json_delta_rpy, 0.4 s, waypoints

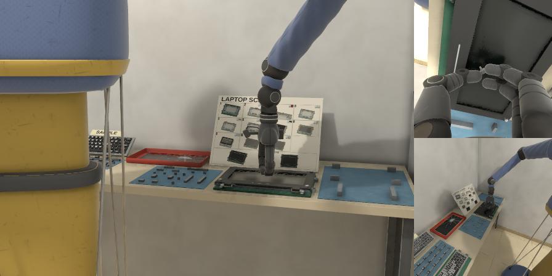R 449 -665 28, 0 0 -100, 99 -14 0, 2, tips 0 -14 158, 15 12 160, -15 9 159. Base. Camera -1107 -268 442, 98 -12 -18, -12 -99 0

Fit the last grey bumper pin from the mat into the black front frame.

{"arm": {"position": {"x": 5.5, "y": 1.7, "z": 0.6}, "rotation": {"roll": 0.1, "pitch": 0.1, "yaw": 18.3}, "grip": 0.00, "thumb": {"thumb_x": 0.0, "thumb_y": 0.4, "thumb_z": -0.9}, "index": {"index_x": 0.0, "index_y": -3.0, "index_z": -2.0}, "middle": {"middle_x": 0.0, "middle_y": -1.0, "middle_z": 0.0}}}
